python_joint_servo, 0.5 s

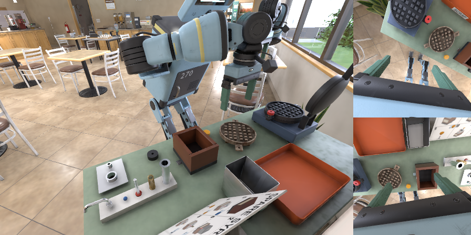R joints 134 42 -91 90 -76 101 -123, 535 -241 313, -1 0 -100, -13 -99 0, 110. L joints 126 38 -66 115 111 -114 83, 399 166 358, 0 1 -100, 0 -100 -1, 110. Torso joints 406. Base. Camera 759 -692 555, -64 54 -54, 66 75 -3
right.servo_j([2.341, 0.728, -1.584, 1.572, -1.334, 1.764, -2.146])
right.gripper.move(0.110)
left.servo_j([2.202, 0.669, -1.151, 2.011, 1.932, -1.981, 1.444])
left.gripper.move(0.110)
torso.move(0.406)
base.move(0.000, 0.000, 0.000)

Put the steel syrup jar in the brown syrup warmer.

right.servo_j([2.184, 0.641, -1.631, 1.187, -1.468, 1.641, -2.378])
